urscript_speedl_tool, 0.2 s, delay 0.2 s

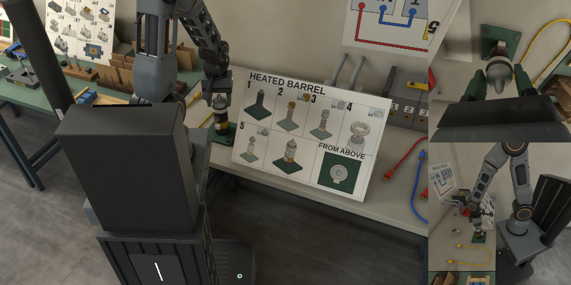R -60 803 1046, 0 100 1, -99 0 10, 53. Base. Camera 1769, -7 69 72, 100 10 0

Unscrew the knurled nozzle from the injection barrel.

speedl(in_tool([0.000, 0.000, 0.000, 0.00, 0.00, 0.01]), a=5)
rq_move(175)
set_base([0.000, 0.000, 0.00])
